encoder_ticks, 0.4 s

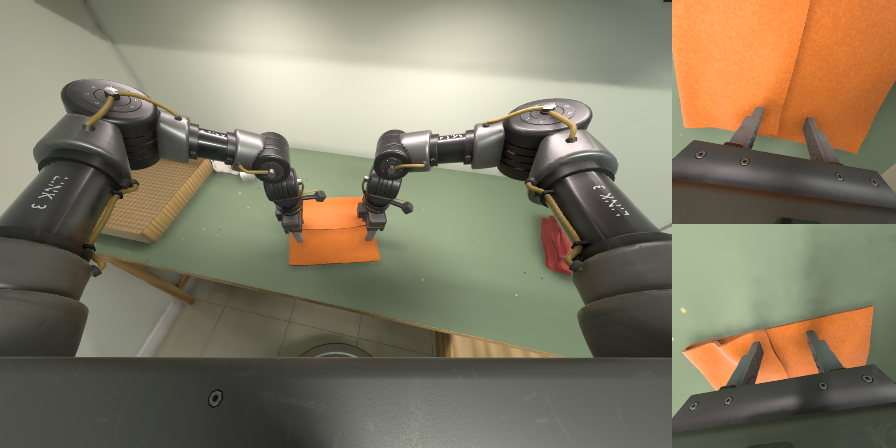R joints 89 14 -110 93 -65 -4 74, 524 -99 798, 5 7 -100, -100 -6 -5, 62. L joints 93 15 -118 97 -58 -2 -96, 516 114 798, 5 -7 -100, -100 -6 -5, 57. Torso joints 697. Base. Head 0 54. Camera 120 0 1383, 58 0 -81, 0 -100 0
3060,2212,791,3101,1310,2006,2896,62,3110,2219,703,3149,1387,2026,955,57,697,0,0,2048,2049,2668

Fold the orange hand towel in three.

3058,2207,789,3076,1313,2017,2878,70,3107,2218,700,3132,1391,2032,942,63,696,0,0,2048,2050,2667
